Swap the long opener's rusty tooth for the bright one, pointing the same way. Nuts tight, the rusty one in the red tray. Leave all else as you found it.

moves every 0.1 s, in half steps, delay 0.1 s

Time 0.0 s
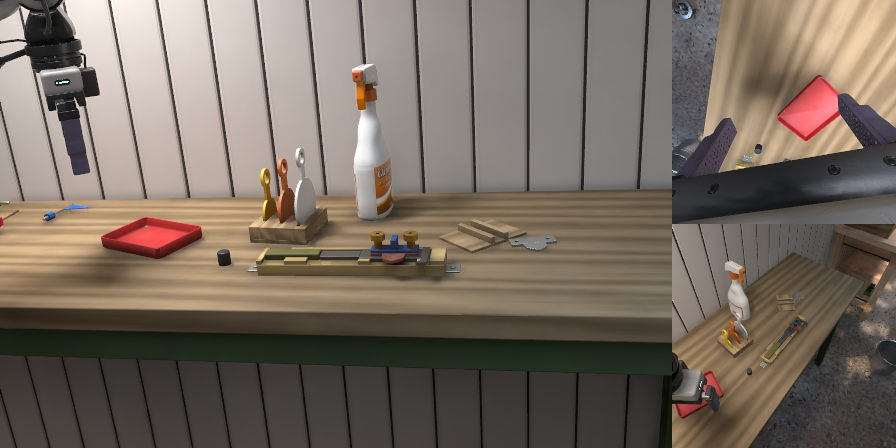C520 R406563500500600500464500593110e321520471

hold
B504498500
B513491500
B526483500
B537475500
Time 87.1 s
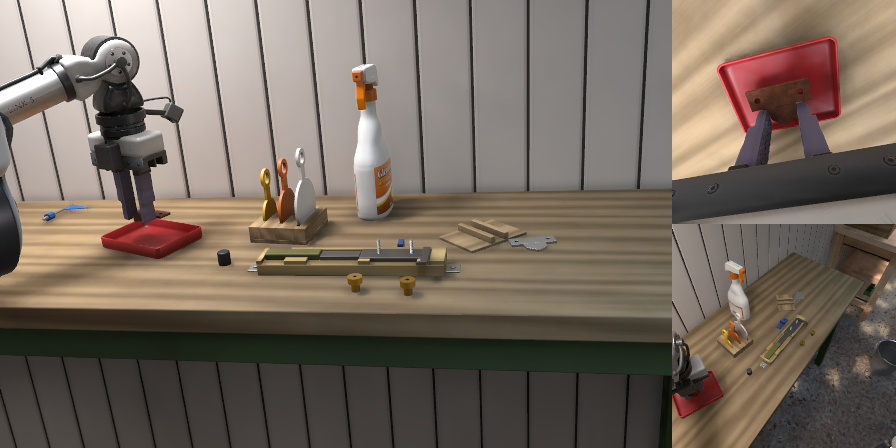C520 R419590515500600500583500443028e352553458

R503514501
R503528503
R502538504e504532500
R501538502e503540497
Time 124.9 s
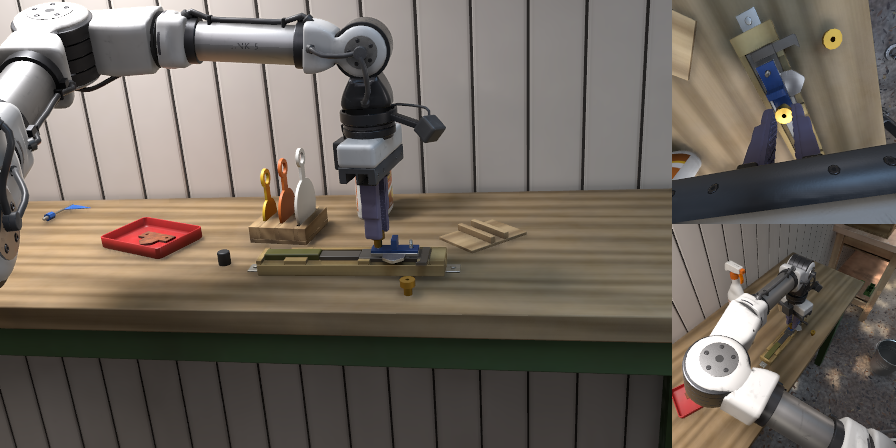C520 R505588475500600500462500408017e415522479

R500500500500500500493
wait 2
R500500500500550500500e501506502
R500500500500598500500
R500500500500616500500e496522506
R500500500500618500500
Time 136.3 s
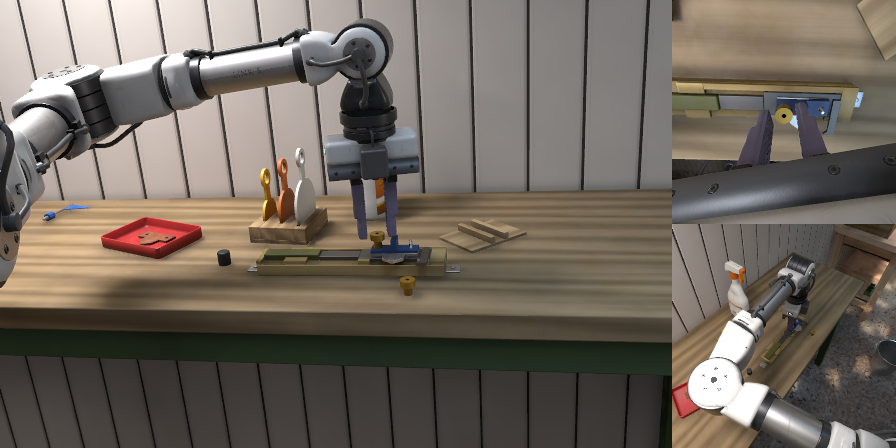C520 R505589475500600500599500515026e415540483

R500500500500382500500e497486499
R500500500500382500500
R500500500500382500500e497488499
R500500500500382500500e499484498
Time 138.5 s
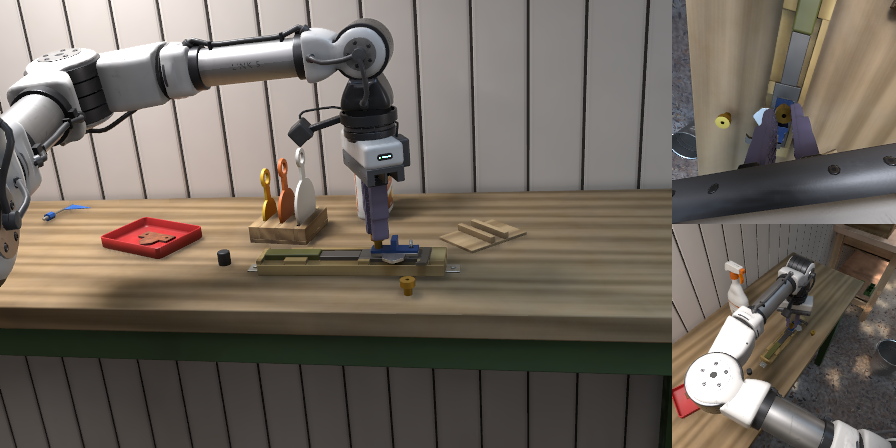C520 R505589475500600500488500599016e415535482

R500502500500618500500e503510501
R500502500500612500500
R500502500500586500500
R500502500500560500500
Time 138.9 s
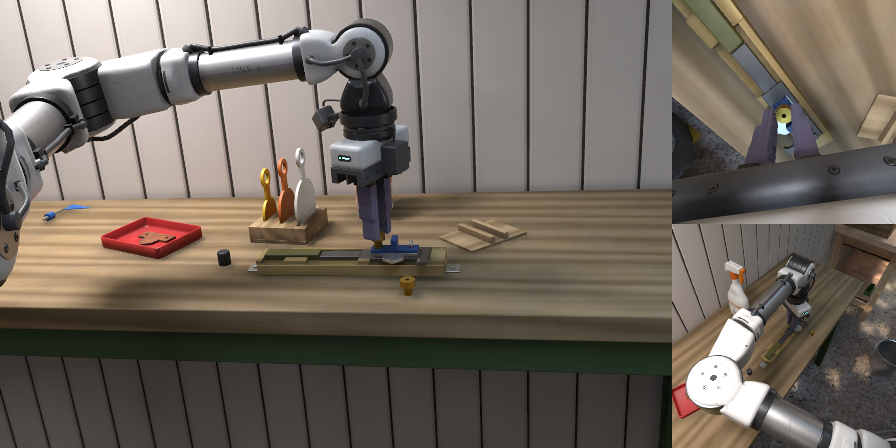C520 R505589475500600500565500576016e415538482

R500502500500548500500e500502500
R500502500500546500500
R500502500500546500500
R500502500500544500500
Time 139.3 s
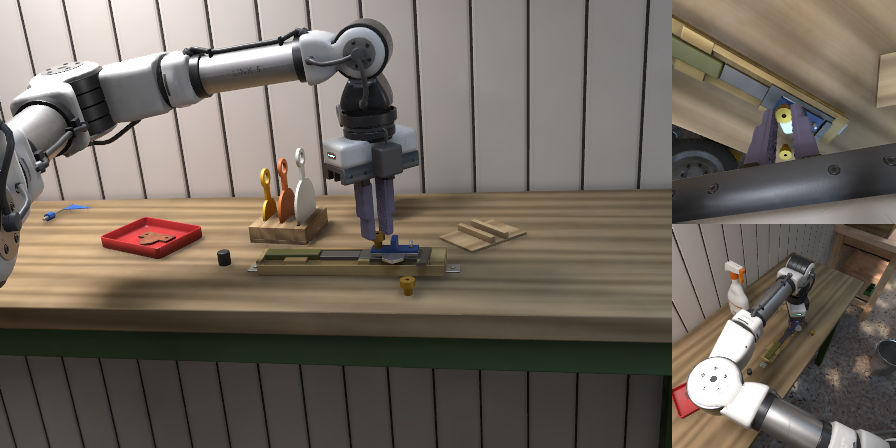C520 R505589475500600500588500548016e415539482

R500502500500534500500
R500502500500524500500e500498500
R500502500500518500500
R500502500500518500500
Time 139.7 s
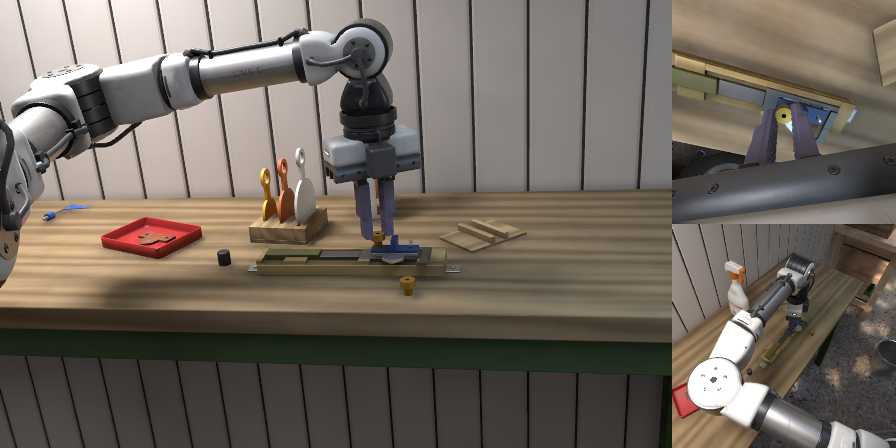C520 R505589475500600500596500528016e415540483

R500502500500518500500
R500502500500518500500
R499502498500518500500
R499502498500518500500
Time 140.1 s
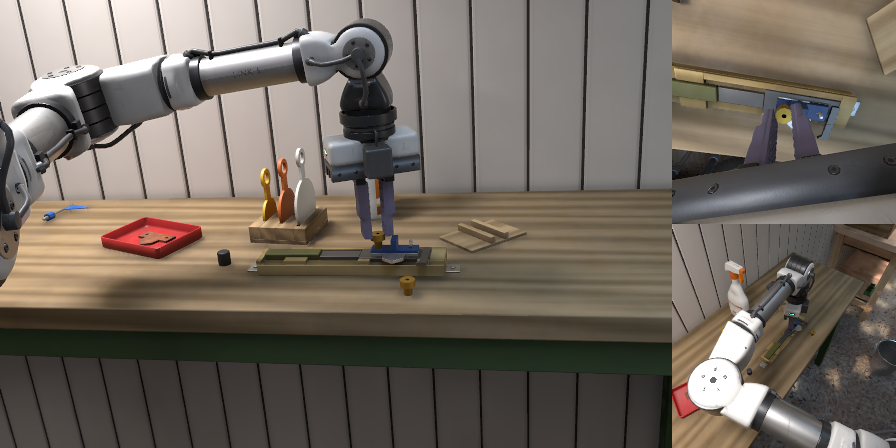C520 R505589475501600500599500517016e415540483

R500500500500498500500
hold
hold
hold
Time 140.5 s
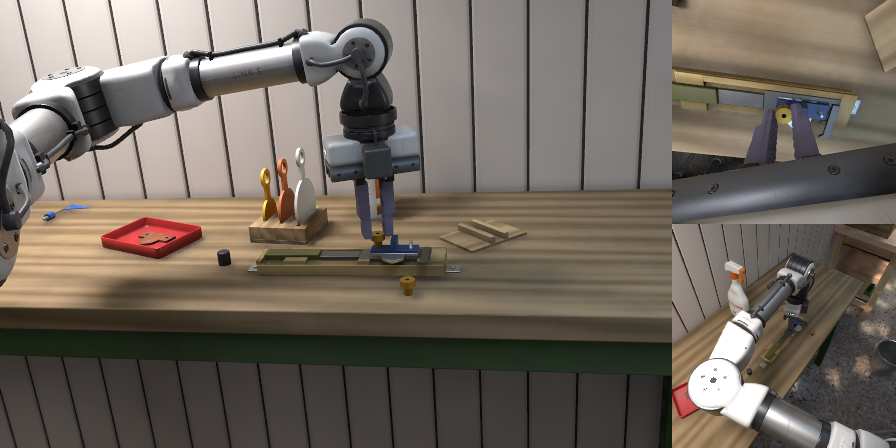C520 R505589475500600500599500515016e415541483

hold
R500500500500498500513
hold
hold
R500500500500500500500
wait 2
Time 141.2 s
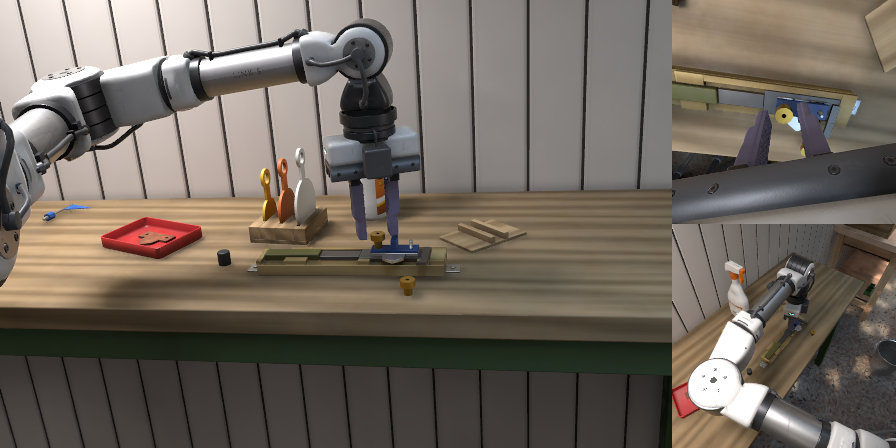C520 R505589475500600500599500516029e415541483

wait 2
R500490500
R501480497500494500500
R505476491500462500500e504480498
R507478481500428500500e510478498
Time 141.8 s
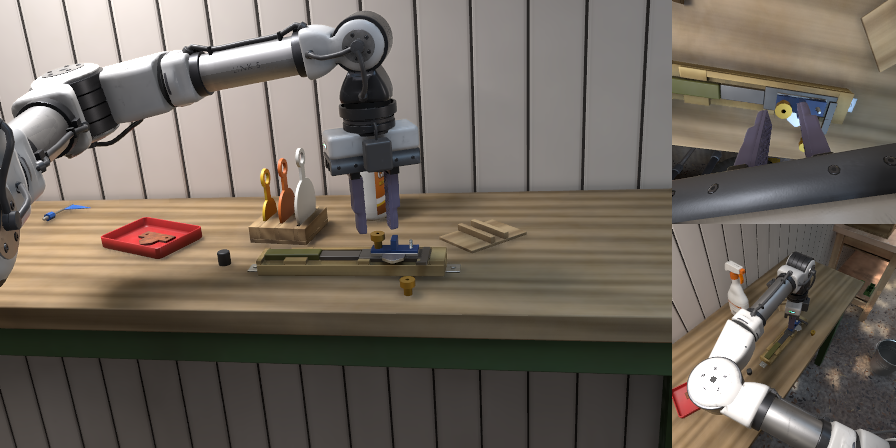C520 R505586474501600500598499521029e415540483

R510486474500414500500e510478498
R512494468498412501500e514482498
R513498466498410501500e514486498
R513500466500408500500e516486497
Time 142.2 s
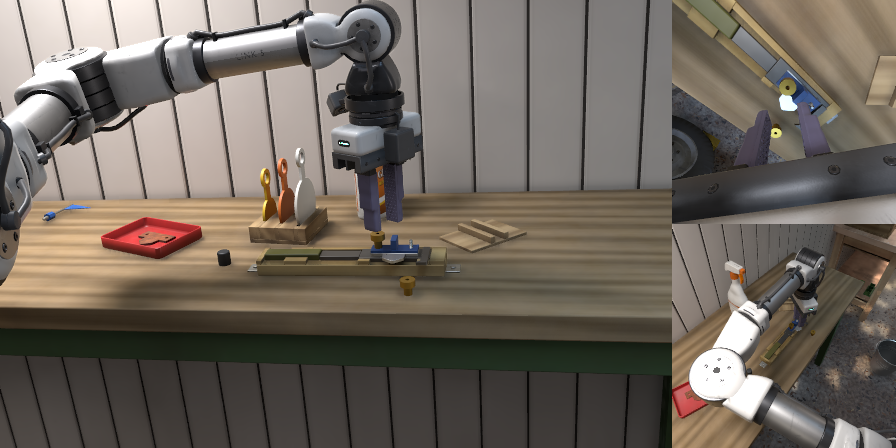C520 R507583468500600500566500575029e418535482

R513504466500410500500e516486497
R513506466500410500500e516486497
R512508468500410500500e518486496
R510512469498410501500e518488496
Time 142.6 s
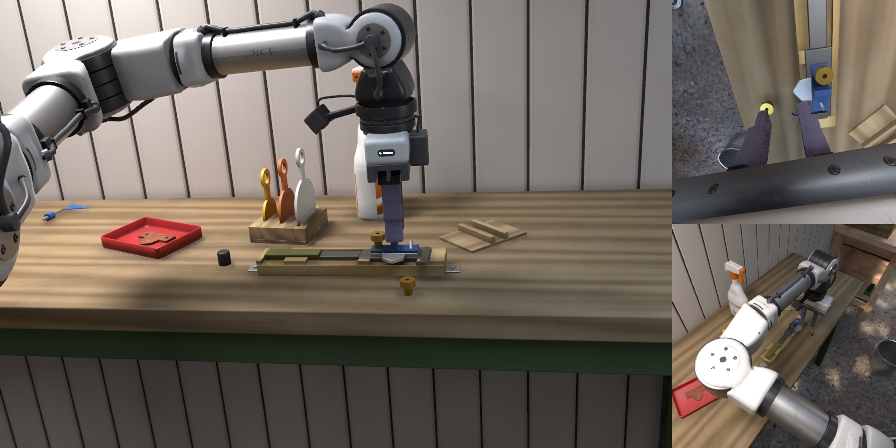C520 R510584461500600500504499600029e421532481

R511518471498410501500e516490497
R509524476500412500500e516496497
R507524486500424500500e508498499
R504522494500440500500e502496499
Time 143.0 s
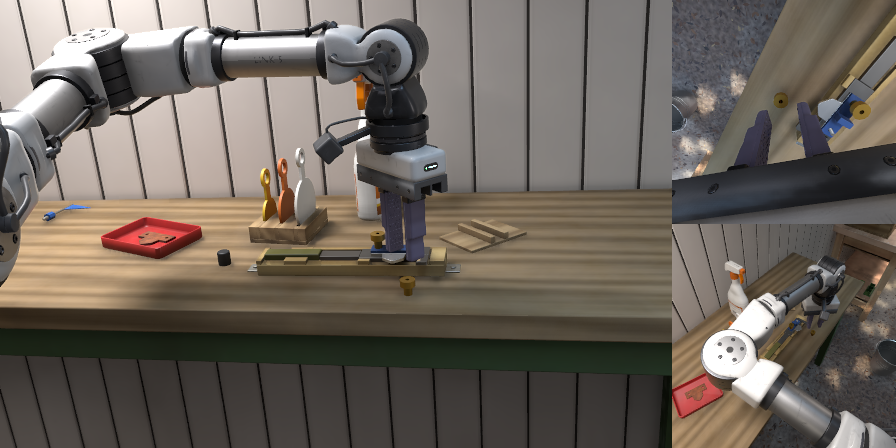C520 R512589455500600500442500581029e425530481

R501512497500466500500
hold
hold
hold
R498506501500510500500
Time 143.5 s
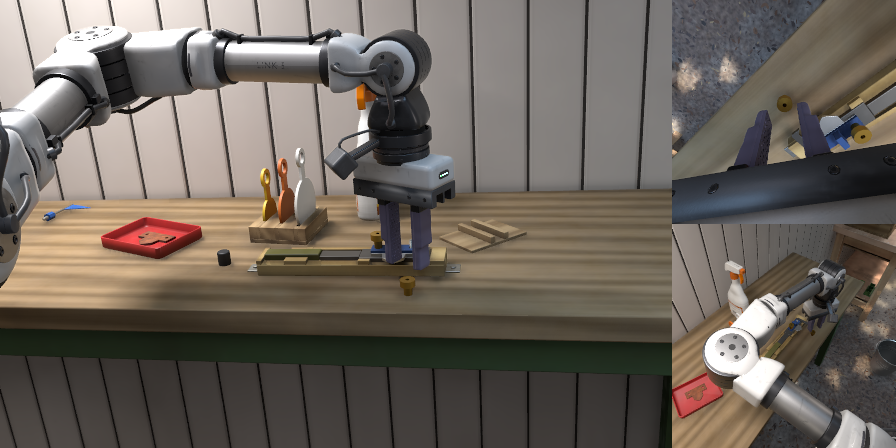C520 R512591455500600500426500567029e425529480

R498512501500522500500
R497518499500532500500
R497520499500536500500
R498520501500524500500
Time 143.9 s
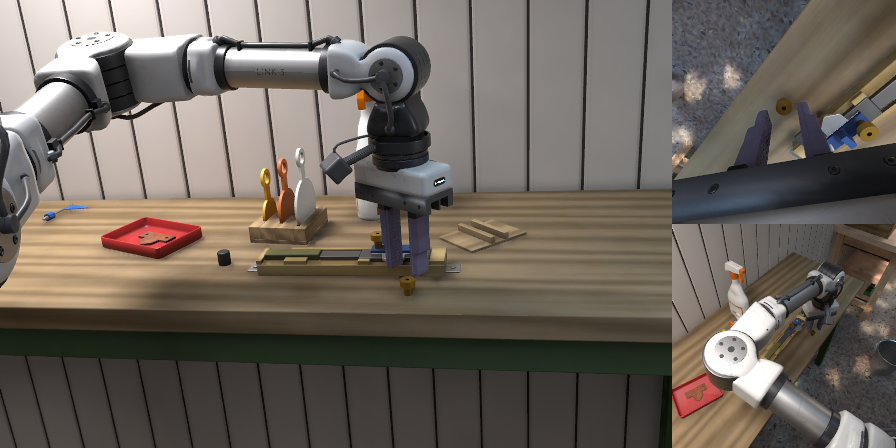C520 R512593455500600500437500577029e425532481

R500520500500508500483
hold
hold
R501500502
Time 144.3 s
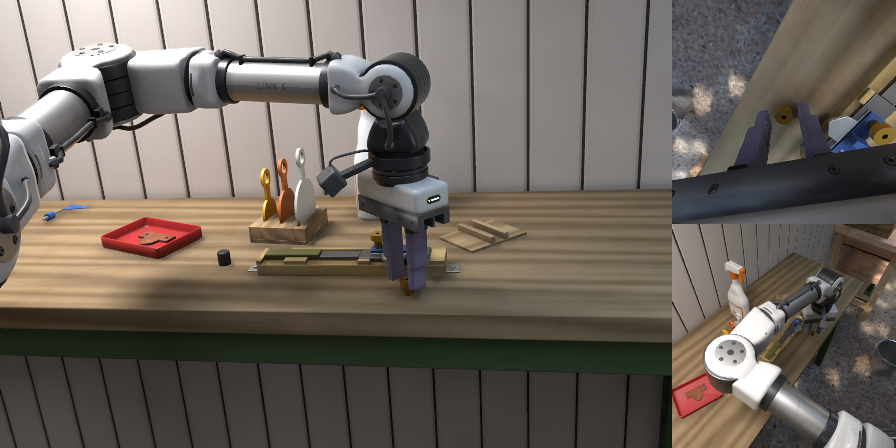C520 R512597455500600500445500584029e425535481

hold
hold
R500500500500500500494
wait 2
R500494500
R500486500
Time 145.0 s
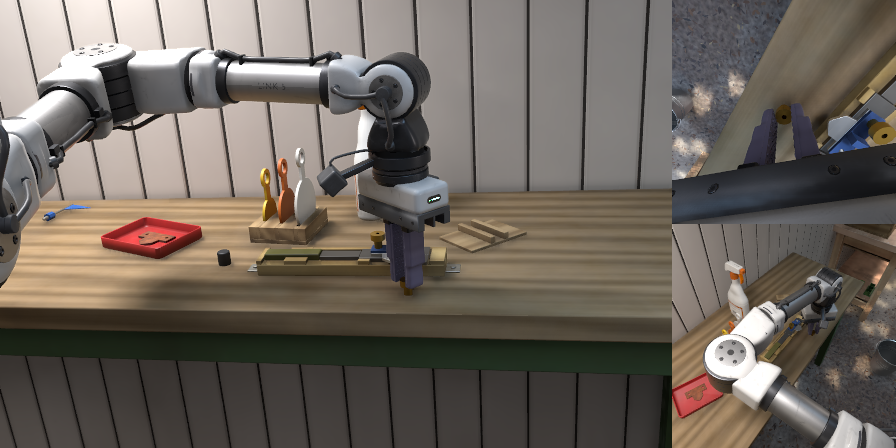C520 R512597455500600500445500584017e425535481

R500476500
R500468500500494500500e497478497
R501466502500464500500e498474496
R501468506500434500500e498470495
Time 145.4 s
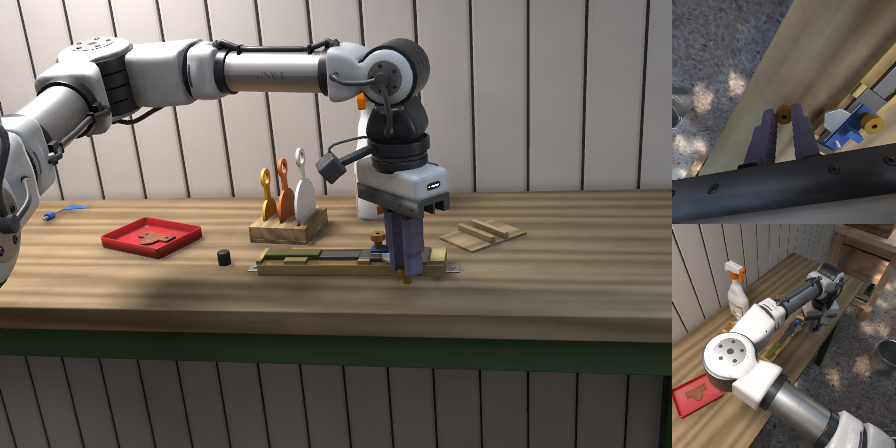C520 R512592455500600500444500583017e425532481

R501472513500418500500e496474495
R504476518500416500500e496476495
R504480524499416498500e495472494
R504484529500416500500
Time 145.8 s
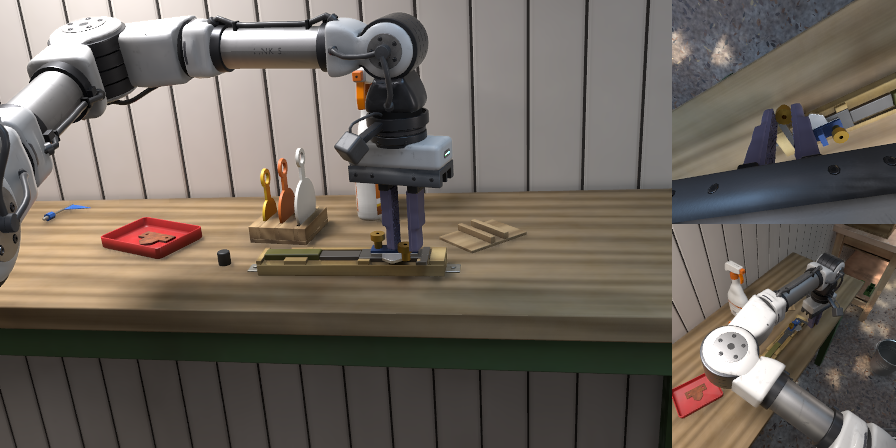C520 R512586457500600500408500540017e424526480

R505488531500416500500
R505492531500416500500e498480495
R503494531500416500500e498478495
R503494531500416500500e498482495
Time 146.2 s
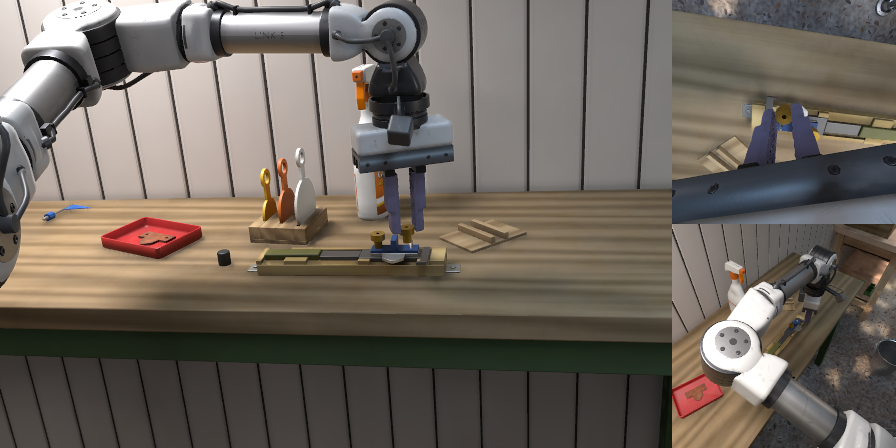C520 R513583464500600500403500477017e424521479

R505498531500416500500e500486496
R505500531500418500500e502486495
R504502524502430499500e502486495
R501506517502446499500e501492497
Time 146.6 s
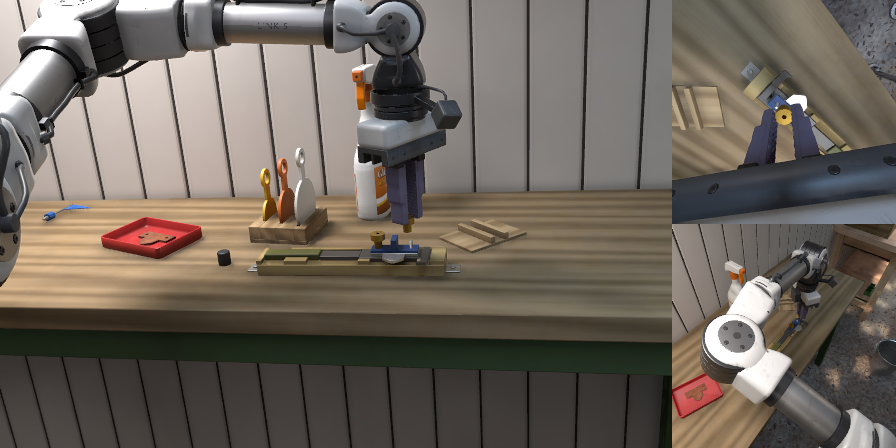C520 R514582471500600500435500424017e424518477

R501504508500470500500e499494498
R502502504
R500500500500498500500
R500500500
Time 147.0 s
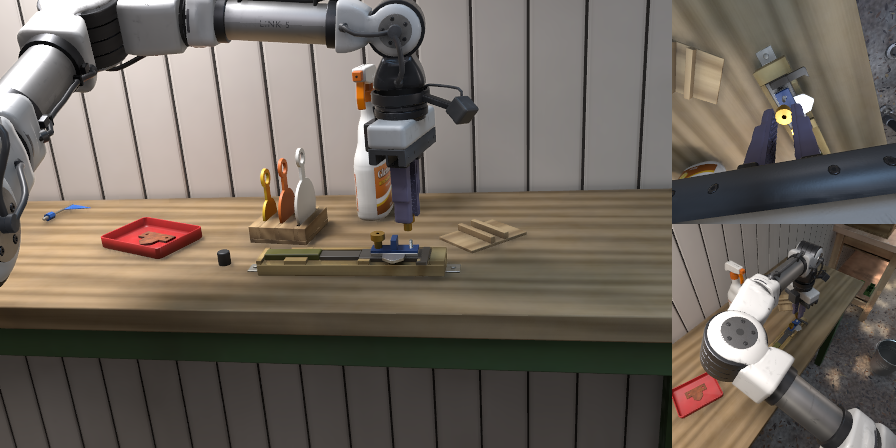C520 R515583473500600500456500410017e425516477

hold
R502502499
R503508497
R505516496
R503518497
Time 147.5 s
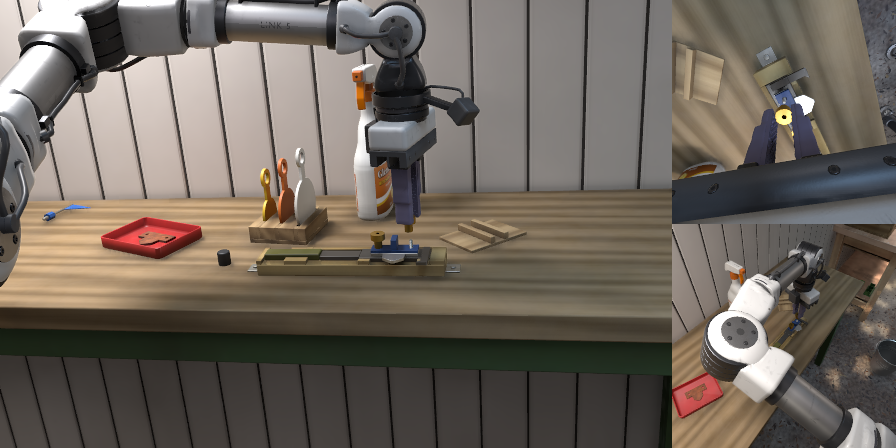C520 R515584473500600500457500410017e425517477

R502514499
R500512500
R500512500
R500508500
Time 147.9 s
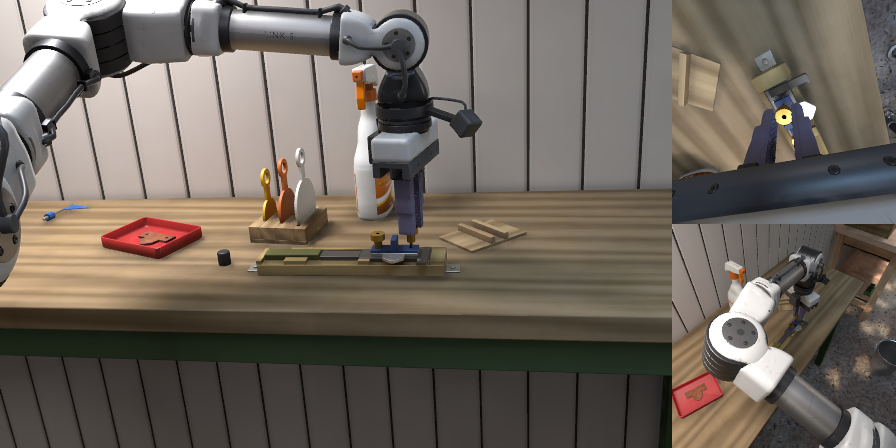C520 R516588472500600500456500410017e426519478

hold
hold
R500502500500548500500
R500502500500598500500e499522507
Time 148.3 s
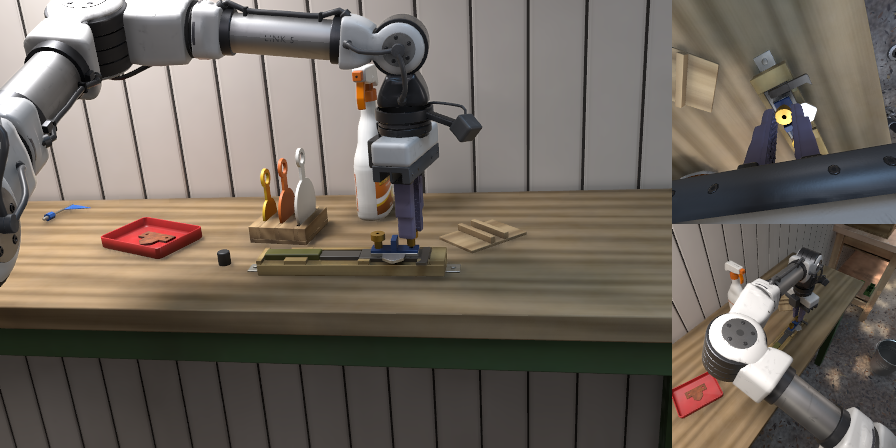C520 R516588472500600500456500410017e426519478

R500502500500616500500
R499502498500618500500e494524507
R499502498500618500500
R499502498500618500500e498520505
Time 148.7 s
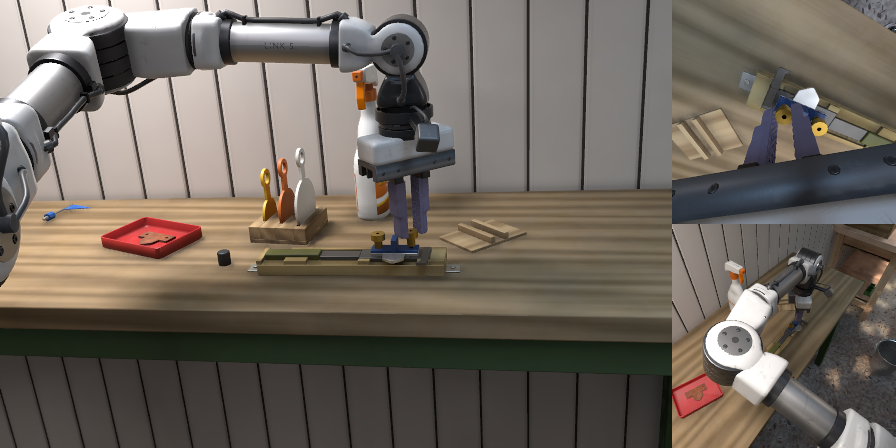C520 R515588472500600500405500468017e425524479

R500502500500618500500
R500502500500618500500e500520504
R500502500500616500500
R500502500500616500500e497518503
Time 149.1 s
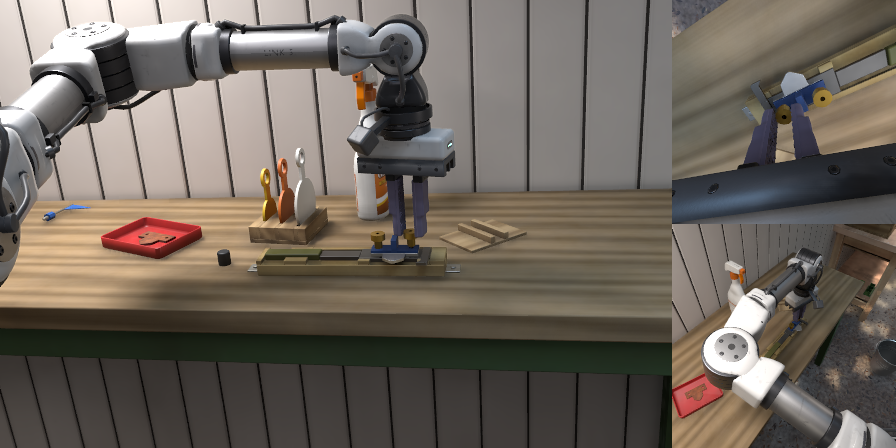C520 R515588472500600500422500562017e425530481

R500502500500618500500
R500502500500618500500e499514503
R500502500500618500500
R500502500500618500500e501514502
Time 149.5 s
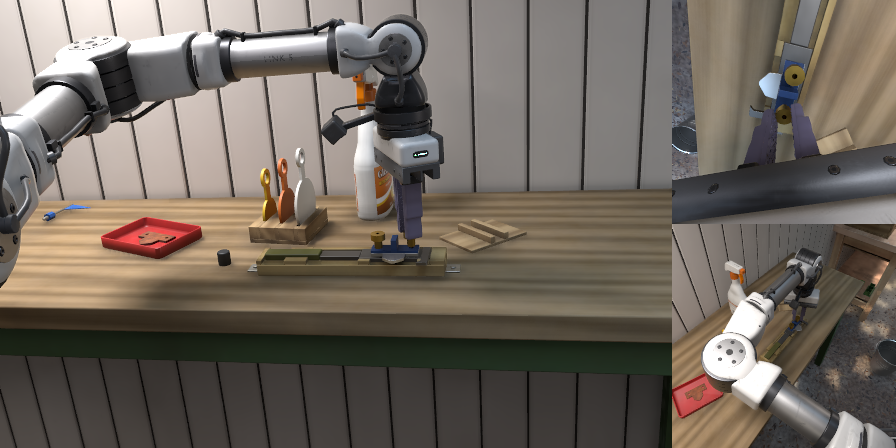C520 R515588472500600500487500599017e425532481

R500502500500618500500
R500502500500618500500e501514502
R500502500500618500500
R500502500500618500500e503510501
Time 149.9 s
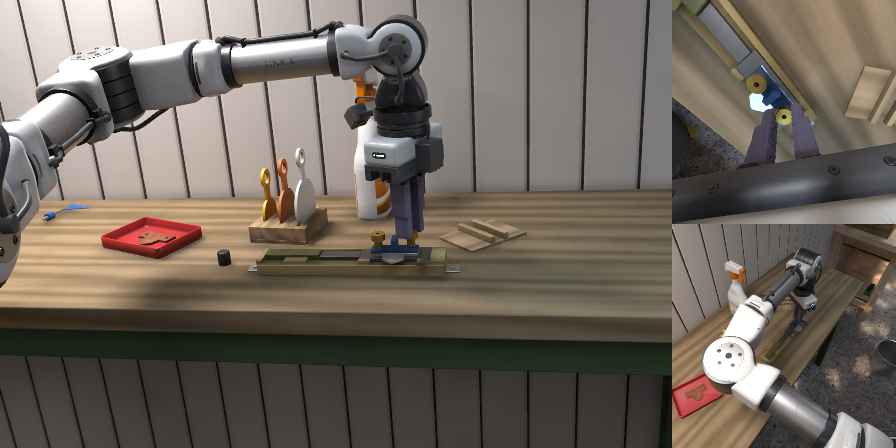C520 R515588473500600500569500573017e425536481

R500502500500618500500
R500502500500616500500e503512501
R500502500500616500500e498508501
R500502500500618500500
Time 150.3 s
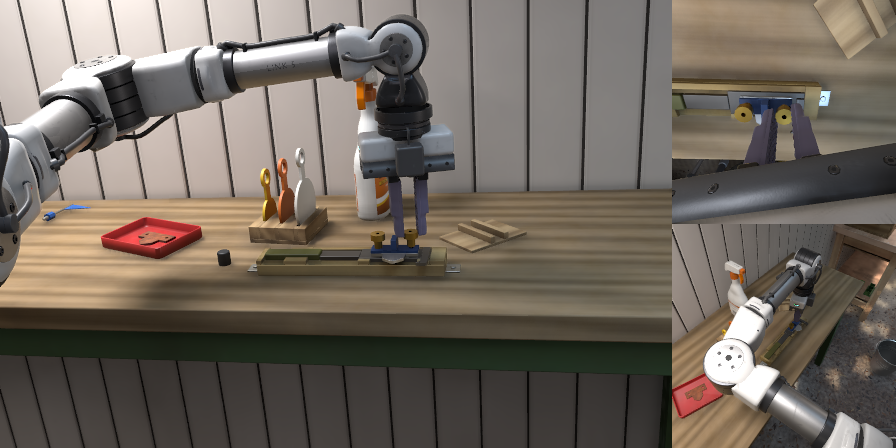C520 R515588473500600500600500493017e425538482

R500502500500618500500e498508501
R500502500500618500500
R500502500500618500500e498510501
R500502500500610500510
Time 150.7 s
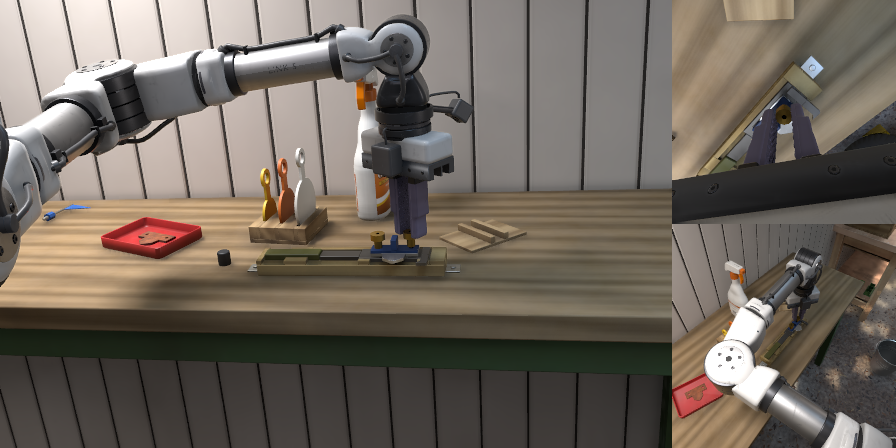C520 R515588473500600500558500418017e426540482

R500502500500568500509
R500502500500524500500
hold
hold
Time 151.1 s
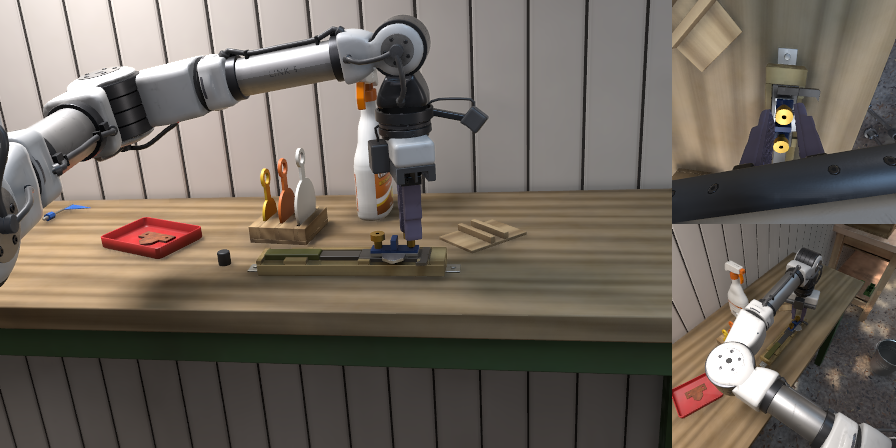C520 R515589472500600500509500400027e426542482

hold
hold
hold
R500500500500450500500e496490500
R500500500500402500500
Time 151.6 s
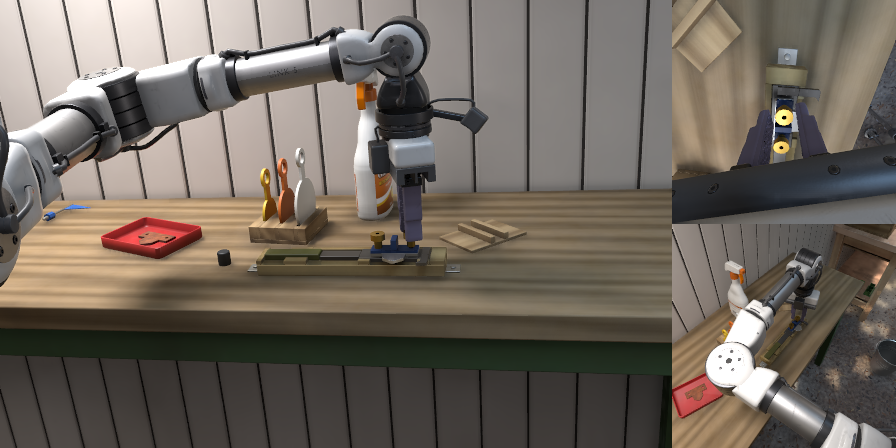C520 R516589472500600500513500401026e426542482

R500498500500386500500e496490500
R500500500500384500500
R500500500500382500500e496492500
R500500500500382500500e497488499
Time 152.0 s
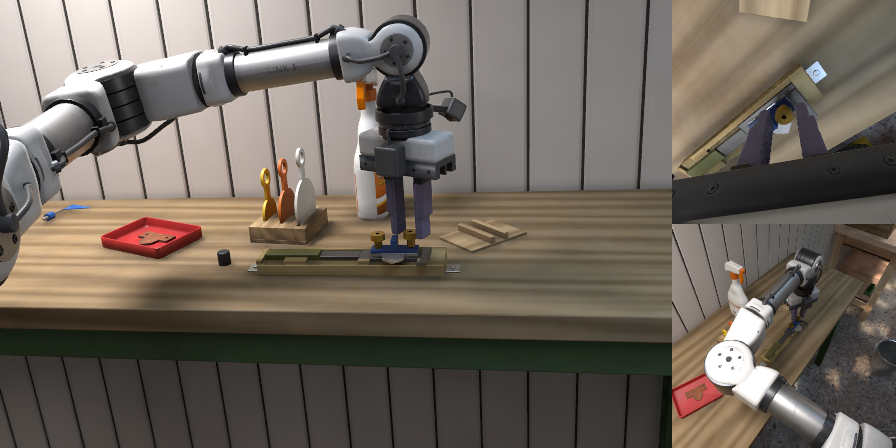C520 R515588473500600500584500446026e426540482

R500500500500384500500
R500500500500384500500e497486499
R500500500500382500500
R500500500500382500500e497488499
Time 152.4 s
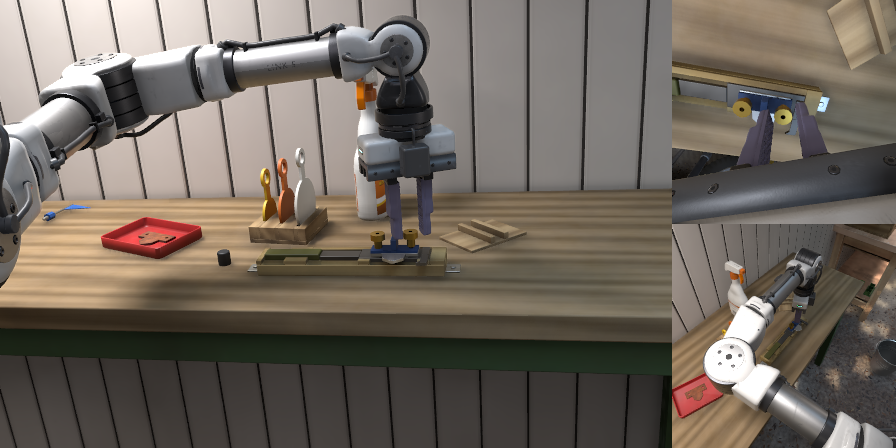C520 R516588473500600500595500530026e425537482

R499500498500384500500
R500498500500384500500e499486498
R500498500500384500500
R500500500500382500500e499486498
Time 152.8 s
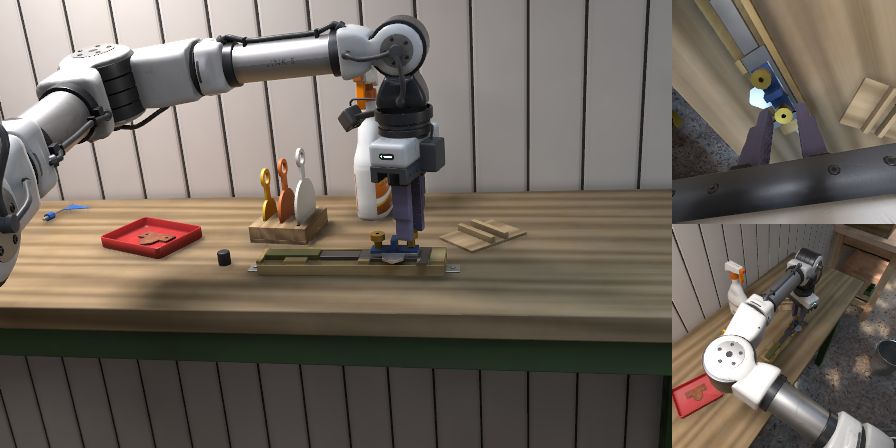C520 R515588473500600500538500593026e425535481

R500500500498382501500e501482497
R500500500500384500500
R500500500500384500500e497482497
R500500500499384498500
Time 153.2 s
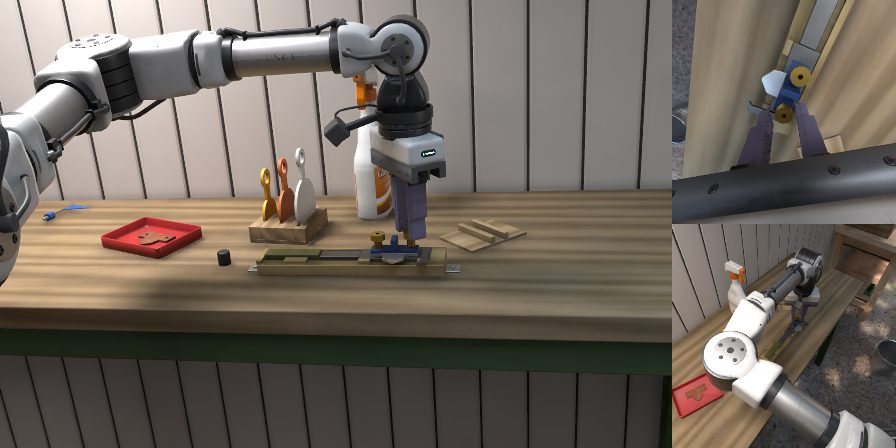C520 R515588472500600500453500588026e425532481

R500498500500382500500e498482496
R500500500500382500500
R500500500500384500500e500478496
R500500500500384500500
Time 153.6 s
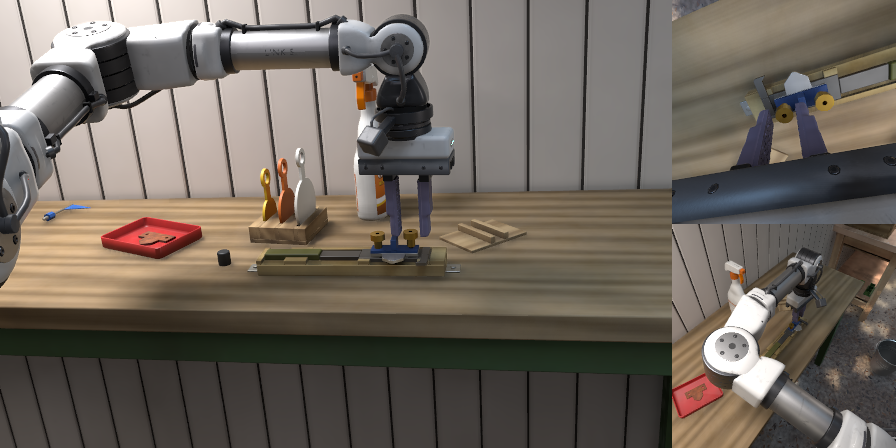C520 R515588472500600500402500520026e425528480

R500500500500384500500e499476494
R500500500499382498500
R500500500499382498500e499476494
R500498500500392500486
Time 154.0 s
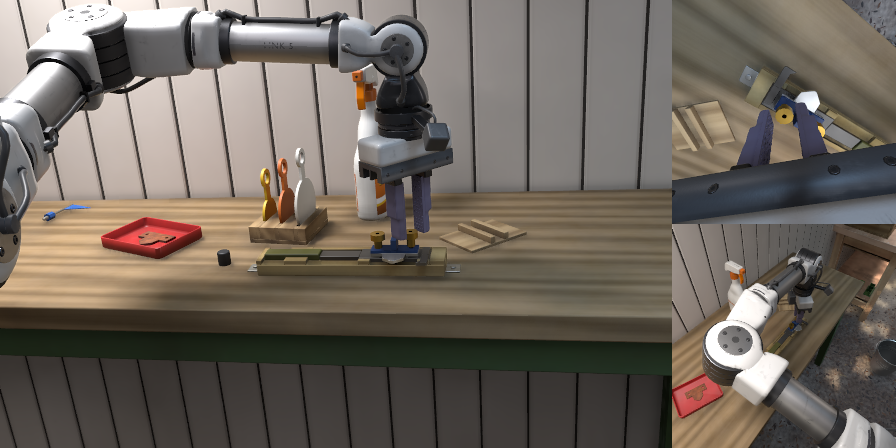C520 R515588473500600500422500437026e425523479

R499500498500430500500
R500500500500470500500
hold
R500500500500498500500
